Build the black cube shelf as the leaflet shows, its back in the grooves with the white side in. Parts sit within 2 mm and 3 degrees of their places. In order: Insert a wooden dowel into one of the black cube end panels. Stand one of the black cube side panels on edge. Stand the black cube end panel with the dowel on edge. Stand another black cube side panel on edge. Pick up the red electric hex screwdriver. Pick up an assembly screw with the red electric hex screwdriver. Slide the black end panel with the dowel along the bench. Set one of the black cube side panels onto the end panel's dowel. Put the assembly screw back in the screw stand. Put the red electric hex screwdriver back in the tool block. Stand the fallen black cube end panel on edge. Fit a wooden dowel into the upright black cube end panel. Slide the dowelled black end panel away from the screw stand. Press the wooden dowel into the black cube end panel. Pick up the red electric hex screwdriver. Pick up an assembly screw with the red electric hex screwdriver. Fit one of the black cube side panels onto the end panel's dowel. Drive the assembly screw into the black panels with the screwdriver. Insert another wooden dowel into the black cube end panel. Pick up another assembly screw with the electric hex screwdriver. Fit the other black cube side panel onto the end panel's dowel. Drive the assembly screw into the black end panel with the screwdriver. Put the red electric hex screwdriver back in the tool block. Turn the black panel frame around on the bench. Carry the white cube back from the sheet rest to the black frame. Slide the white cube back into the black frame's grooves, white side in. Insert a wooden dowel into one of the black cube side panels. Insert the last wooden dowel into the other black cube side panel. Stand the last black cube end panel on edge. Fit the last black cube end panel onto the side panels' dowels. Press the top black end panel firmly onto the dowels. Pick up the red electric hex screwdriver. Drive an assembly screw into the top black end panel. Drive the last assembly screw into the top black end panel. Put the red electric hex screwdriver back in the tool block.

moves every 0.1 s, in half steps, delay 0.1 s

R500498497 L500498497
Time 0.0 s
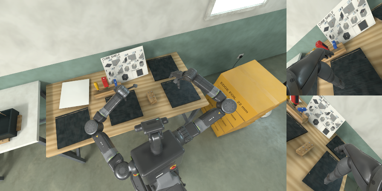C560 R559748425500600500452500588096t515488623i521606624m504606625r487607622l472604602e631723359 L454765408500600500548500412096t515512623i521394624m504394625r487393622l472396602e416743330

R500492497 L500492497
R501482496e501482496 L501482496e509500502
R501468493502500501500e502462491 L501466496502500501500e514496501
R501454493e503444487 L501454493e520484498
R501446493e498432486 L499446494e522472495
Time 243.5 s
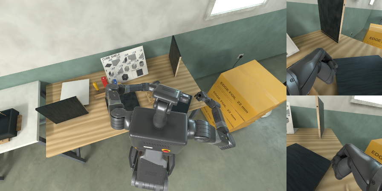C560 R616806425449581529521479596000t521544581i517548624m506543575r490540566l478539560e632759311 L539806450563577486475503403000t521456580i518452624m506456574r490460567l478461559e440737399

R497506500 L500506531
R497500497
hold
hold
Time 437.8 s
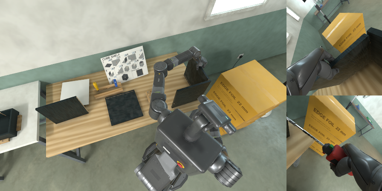C560 R645811383500600500593500536000t517536620i521549620m505543619r488547619l471581609e624771294 L618755465497600502402497479009t515468624i521444625m506446626r488447621l473448608e528710423

R497496500
R499496502
R500496500500500500500
R499496502
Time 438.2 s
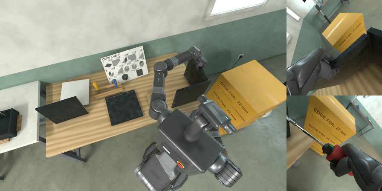C560 R645811383500600499593500536000t517536620i521549620m505543619r488547619l471581609e624771295 L618755465497600502402497479009t515468624i521444625m506446626r488447621l473448608e528710423

L499492494
R499494502
Re507494508
R497494500 L499494494
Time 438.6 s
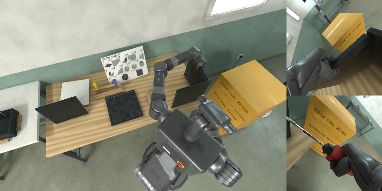C560 R645811384500600499593500536000t517536620i521549620m505543619r488547619l471581609e623770295 L618755465497600502402497479009t515468624i521444625m506446626r488447621l473448608e528710423

R497496500e515490507
R499496502e517488508 L499494494
R500494503
R497494503
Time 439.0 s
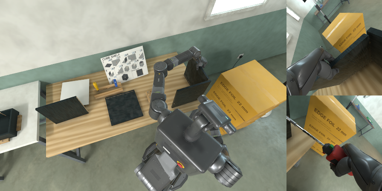C560 R645811385500600499593500536000t517536620i521549620m505543619r488547619l471581609e626769296 L617755465497600502402497479009t515468624i520444625m506446626r488447621l473448608e528710423

Rr501496498l501499500
R496494505
L501496493
R496494505
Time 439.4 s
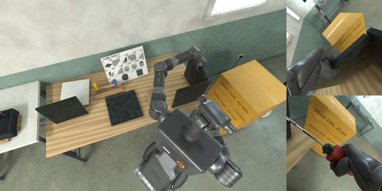C560 R645811385500600500593500536000t517536620i521549620m505543619r489547619l472580609e626769296 L617755466497600502402497479009t515468624i520444625m506446626r488447621l473448608e528710423

R496492505
R495492506
R497492507 L500498490
R497494507
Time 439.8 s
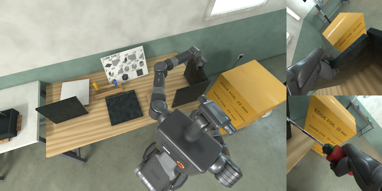C560 R644811385500600500593500536000t517536620i521549620m505543619r489547619l472580609e626769297 L617755466497600502402498479009t515468624i520444625m506446626r488447621l473448608e528710423

R497492507
R495492506e509488515
R495492509e515484517
Re515484517 L503500490
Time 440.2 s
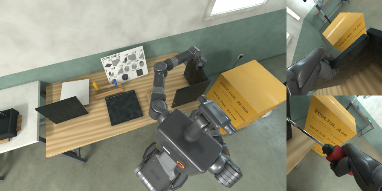C560 R644811386501600500593499536000t516536620i521549620m505543619r489547619l472580609e626768297 L617755466497600503402498479009t514468624i520444625m506446626r488447621l473448608e528710423

R495494509
Rt506529487r500497499l499500500
R495492509
R495492509
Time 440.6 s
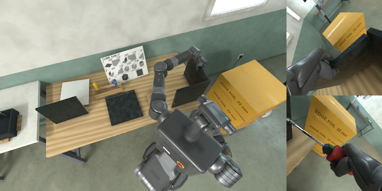C560 R644811387501600500593499536000t516536620i521549620m505543619r489547619l472580609e629767298 L617755466497600503402498479009t514468624i520444625m506446626r488447621l473448608e528710423

R495492509r501495498l500499500
R495492509
R494492511
hold
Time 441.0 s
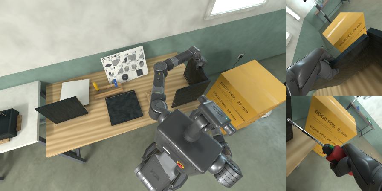C560 R644811387501600501593499536000t517536620i521549620m505543619r489547619l472580609e628767298 L617755466497600503402498479009t514468624i520444625m506446626r488447621l473448608e528710423

R494490511
R494490511e505484522 L503502487t501455475m499513493r500503499
R494492511e511480522
R494492511e511480522
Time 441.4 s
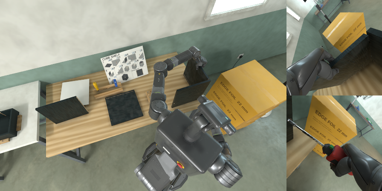C560 R644811388501600501593499536000t517536620i521549620m505543619r489547619l472579609e629766299 L617755466497600503402498479009t514468624i520444625m506446626r487447621l473448608e528710423

R496492512e504486521
R496490512
R493490512
R493490512
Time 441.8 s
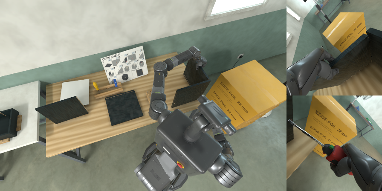C560 R644811388501600501593499536000t516536620i521549620m505543619r489547619l472579609e631765299 L617755466497600503402498479009t514468624i520444625m506446625r487447621l473448608e528710423

hold
hold
hold
hold
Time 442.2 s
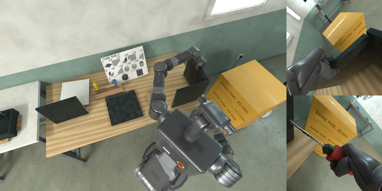C560 R644811389501600501593498536000t516536620i521549620m505543619r489547619l472579609e631765300 L617755466497600503402498479009t514468624i520444625m507446625r487447621l473448608e528710423

hold
hold
hold
R494492511
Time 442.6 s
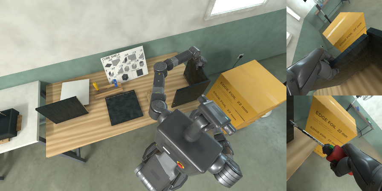C560 R644811389502600501593498536000t516536620i521549620m505543619r489547619l472579609e631765300 L617755466497600503402498479009t514468624i520444625m507446626r487447621l473448608e528710423

L504502488
R493490512
R493490512e501482524
R493490512e507478526
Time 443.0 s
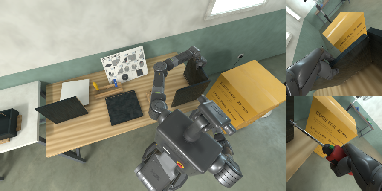C560 R644811389502600501593498536000t517536620i521549620m505543619r489547619l472579609e630764300 L617755466497600503402498479009t514468624i520444625m507446625r487447621l473448608e528710423

R494490513e508478525
R493492512t507529487r501495497l500499500e501484524
R492490514t504532484i499485494r500499500l501497500
R493490512
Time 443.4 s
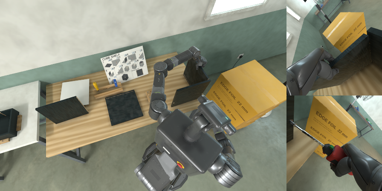C560 R644811390502600501593498536000t516536620i521549620m505543619r489547619l472579609e632762301 L617755466497600503402498479009t514468624i520445625m507446625r487447621l473448608e528710423

R493490512i499483493
Rt505531485l500498500
hold
hold
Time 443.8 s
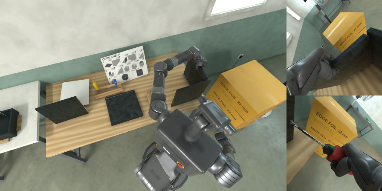C560 R643811391502600501593498536000t515537620i520551622m505544619r488549620l472577609e632762302 L617755466497600503402498479009t514468624i520444625m507446625r487447621l473448608e528710423

Ri499480490l501498500
hold
hold
hold
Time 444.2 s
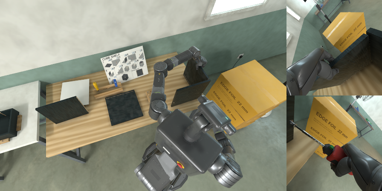C560 R643811391502600501593497536000t515536620i521551621m505544619r488549620l472576609e632762302 L617755466497600503402498479009t514468624i520444625m507446626r487447621l473448608e528710423

Ri499482492r500496498l500498500
R492492509e502484522 Lr501504498
R494492511e507480523
R496492512e506478525 Ll502500500
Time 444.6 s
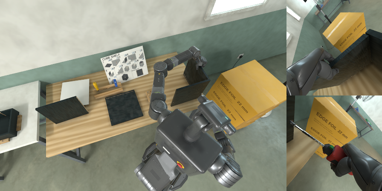C560 R643811391503600501593497536000t515537620i520551622m505544619r488548620l472574609e632762303 L617754466497600503402498479009t514468624i520445625m507446625r487447621l473448608e528710423

R496492512i499480491r501498499l500499500e500482523 Lt502455475m498512494l499500500
R493492512
R493492512 Lm500514493l499500500
R490490512e498484524 Lm502516490
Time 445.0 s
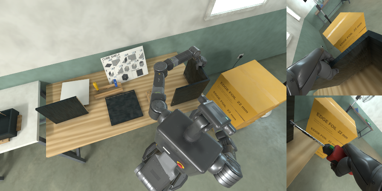C560 R643811392504600501593496536000t515537619i521552622m505544619r488549619l472573609e634760304 L617754466497600503402498479009t513468624i520444625m503446626r487447621l473448608e528710423

Ri498480491m500499500r500499500l501497500e498482524 Lm500515492
Lm499513493
Lm502516490
Rr500497499l500498500
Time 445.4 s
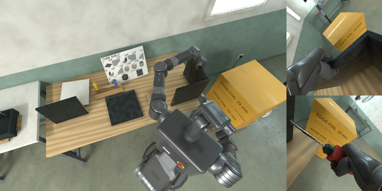C560 R643811392504600502593495536000t515537619i521552623m505544619r488549620l472572609e634759304 L617754467497600503402498479008t513468624i520444625m503446625r487447621l473448608e528710423

Lm501515492
Lm500514493
Lm502516491
hold
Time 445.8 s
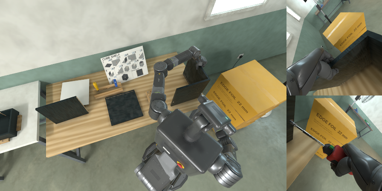C560 R643811392504600502593495536000t515537619i521552623m505544619r488549620l472571609e634759304 L617754467497600503402498479008t513468624i520444625m502446625r487447621l473448608e528710423

Lm500515492
Lm503518490
hold
Lt504455475m502516491
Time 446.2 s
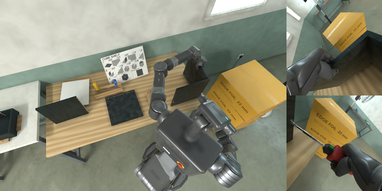C560 R643811392504600501593495536000t515537619i521552623m505544619r488549620l472570609e634759304 L617754467497600503402498479009t513468624i520444625m503446625r487447621l473448608e528710423

R493490512e498484524 Lt504455475m500514493
R492490514e501480527 Lm501515492r500503499
R490490515l501497500e503476528
R489490517e499476530 Lt504455475m499513493
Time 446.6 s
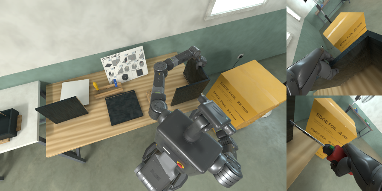C560 R643811393504600501593495536000t515537619i521552623m505544619r488549620l472570609e635758305 L617754467497600503402498479009t513468624i520444625m505445625r487447621l473448608e528710423

R491490518e498476532
R491490518e498476532 L504508483
R491488518e496478530
R491488518e495478529
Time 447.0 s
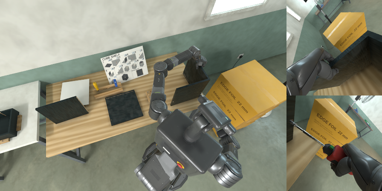C560 R643812393504600502593495536000t515537619i521552623m505544619r488549620l472569609e637756306 L617754467497600503402498478009t513468624i520444625m506445625r487447621l473448608e528710423

Re493482528 Lt509454473i499526486m499514492r502506498
hold
R489488514
hold
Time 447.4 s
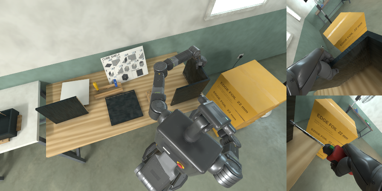C560 R643812394504600502593495536000t515537619i521552623m505544619r488549620l472569609e638754307 L617754467497600504402498478008t513468624i520444625m501446625r488448621l473448608e528710423

Rl500498500
hold
hold
Rl501497500
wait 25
R490488515e493480528
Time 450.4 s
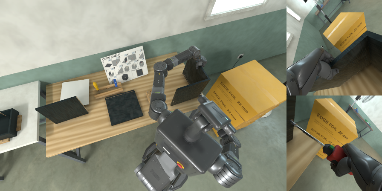C560 R643812394504600502593496536000t515537620i521552623m505544619r488548620l472567609e638754307 L617754467497600503402498479008t513468624i520444625m501446625r488448621l473448608e528710423

Re497476529
hold
R489488517
hold
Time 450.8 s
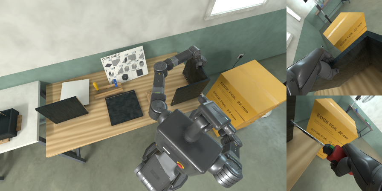C560 R643812394504600502593496536000t515537620i521552623m505544619r488548620l472567609e639753308 L617754467497600503402498479008t513468624i520444625m501446625r488448621l473448608e528709423

Re493478531
R489488517
hold
hold
hold
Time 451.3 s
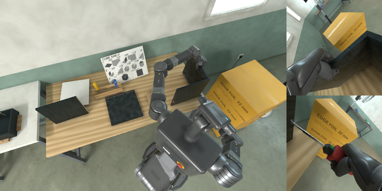C560 R643812394504600502593496536000t515537620i521552623m505544619r488548620l472567609e639751308 L617753467497600503402498479008t513468624i520444625m501446625r488448621l473448608e528709423

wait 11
R490488512
R491488508 L507510482
R491488505
R493488502l501497500 L507508482
R494488498 L504506483
R495490496
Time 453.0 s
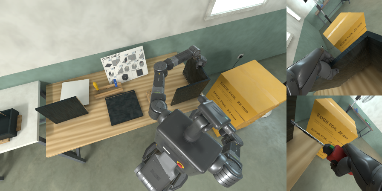C560 R642811394504600502593496536000t516537620i521552623m505544619r488548620l472565609e640752308 L617753467497600503402498479008t514468624i521444625m501446625r488448621l473448608e528709423

R497490495 L503504484
R499492492497500507500
R499492492499500504500
R501492493501500498500
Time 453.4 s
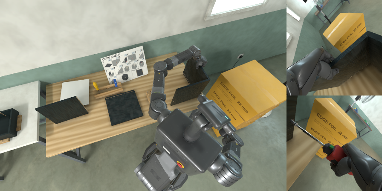C560 R642811393505600500593496536000t516537620i521552623m505544619r488548619l472565609e640752308 L617753467497600503402498479008t514468624i521444625m501446625r488448621l473448608e528709423

R501492496504500495500
R501494496502500494500
R501494496503500497500e502494504
hold
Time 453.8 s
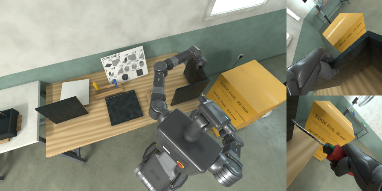C560 R643811392511599502593489536000t517537620i521552623m505544619r488548619l472565609e640752307 L617754466497600503402498480008t514468624i521444625m501446625r488448621l473448608e528709423

hold
R500494500
hold
hold
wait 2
